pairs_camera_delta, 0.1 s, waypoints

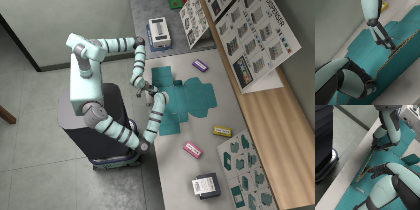R 8 40 1643, -5 78 63, 6 -62 78, 81, tips 12 -10 103, 22 94 102, 3 90 106. L -23 -63 1729, 5 49 87, -99 13 -2, 0, tips 14 -32 104, 18 -40 105, 7 -41 104. Base. Camera 1526, -4 -49 -87

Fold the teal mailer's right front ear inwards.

R: position x=+8 y=-11 z=-35 rotation rx=+0.1 ry=-0.5 rz=+0.5 thumb thumb_x=+0 thumb_y=+0 thumb_z=+0 index index_x=-1 index_y=-2 index_z=+1 middle middle_x=+0 middle_y=-1 middle_z=+0 | L: position x=+1 y=+2 z=+3 rotation rx=-0.2 ry=-1.0 rz=-0.4 grip=+1 thumb thumb_x=+7 thumb_y=-35 thumb_z=-22 index index_x=-3 index_y=+24 index_z=-14 middle middle_x=-3 middle_y=+9 middle_z=-5 | base forward=+0 left=+1 turn_left=+0.0
